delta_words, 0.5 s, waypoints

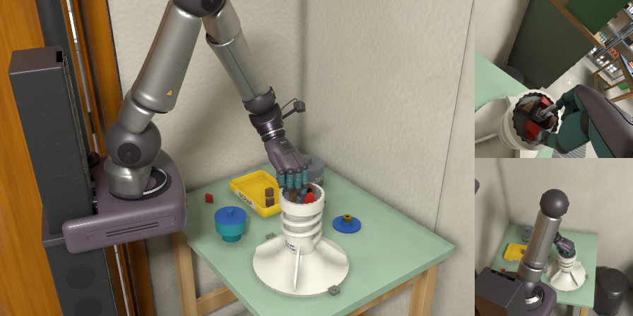R 104 702 1092, 0 100 0, 54 0 -84, 22, tips 15 21 124, 15 72 126, 7 44 74, -10 40 66, -22 39 60. Base. Camera 1577, -2 48 87, 100 4 0

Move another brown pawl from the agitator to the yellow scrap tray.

R down 3 near 1 tipaway 0 close 9t500505500i500493500m500499500r500500500l500500500 B500500500
